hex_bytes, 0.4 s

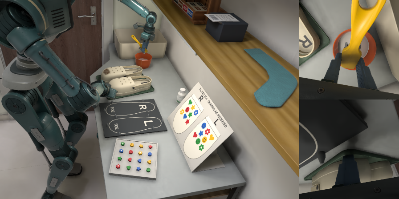R -129 850 1107, 18 73 66, -96 0 27, 0. L 43 734 1479, -11 99 4, 40 0 92, 29. Base. Camera 868, 6 61 79, 99 -10 0

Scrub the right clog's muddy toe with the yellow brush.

800800800800800800FFF7E884885780E8227C6FFF800800800
